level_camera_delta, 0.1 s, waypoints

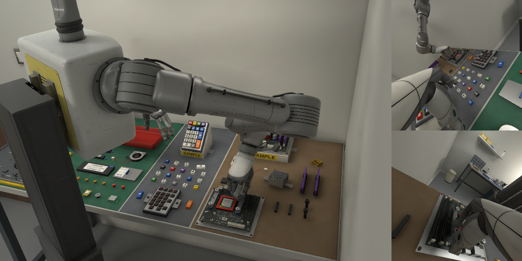R 100 844 973, -1 100 -1, -58 -1 -82, 6, tips 17 35 122, 18 67 124, 7 47 79, -11 43 71. L -215 747 1274, 0 100 0, -76 0 65, 104, tips 9 10 133, 25 -112 135, 7 -113 135, -11 -113 131. Base. Camera 880, -4 51 86, 100 7 0

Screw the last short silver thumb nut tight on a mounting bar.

R500500498499412499499t500501501i500500501m500500500r500500499 L500500499500500500500 B500500500
